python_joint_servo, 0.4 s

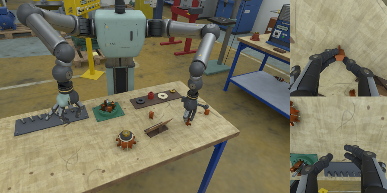R joints 119 34 -130 91 -67 23 -149, 584 -269 157, 0 -1 -100, 37 -93 1, 30, tips 0 -24 145, 23 22 146, 0 23 146, -23 102 130. L joints 104 50 -124 96 -65 6 -88, 535 344 43, 1 0 -100, 74 -68 1, 16, tips 0 19 145, 23 -9 147, 0 -14 147, -23 -102 129. Torso joints 749. Base. Camera 1311 -75 771, -80 17 -57, 17 98 5
right.servo_j([2.085, 0.597, -2.277, 1.595, -1.167, 0.399, -2.594])
right.gripper.move(0.030)
right.move_thumb(0.000, -0.024, 0.145)
right.move_index(0.023, 0.022, 0.146)
right.move_middle(0.000, 0.023, 0.146)
right.move_ring(-0.023, 0.102, 0.130)
left.servo_j([1.818, 0.878, -2.169, 1.678, -1.142, 0.108, -1.536])
left.gripper.move(0.016)
left.move_thumb(0.000, 0.019, 0.145)
left.move_index(0.023, -0.009, 0.147)
left.move_middle(0.000, -0.014, 0.147)
left.move_ring(-0.023, -0.102, 0.129)
torso.move(0.749)
base.move(0.000, 0.000, 0.000)

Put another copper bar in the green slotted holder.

right.gripper.move(0.029)
right.move_thumb(0.000, -0.025, 0.145)
right.move_ring(-0.023, 0.102, 0.129)
left.gripper.move(0.000)
left.move_thumb(0.000, 0.004, 0.140)
left.move_index(0.023, 0.002, 0.142)
left.move_middle(0.000, -0.002, 0.141)
left.move_ring(-0.023, -0.096, 0.134)
